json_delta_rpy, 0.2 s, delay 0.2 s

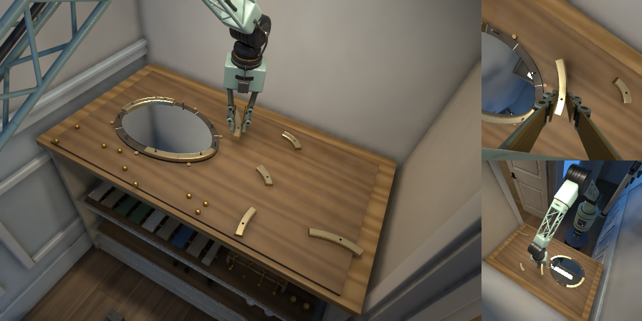R 938 -119 99, 0 -1 -100, 42 -91 1, 26. Base. Camera 168 -455 817, 63 25 -73, 47 -88 10

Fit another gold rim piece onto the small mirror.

{"arm": {"position": {"x": 2.2, "y": 29.4, "z": -0.3}, "rotation": {"roll": 0.0, "pitch": -0.1, "yaw": 8.5}, "grip": 0.09}}
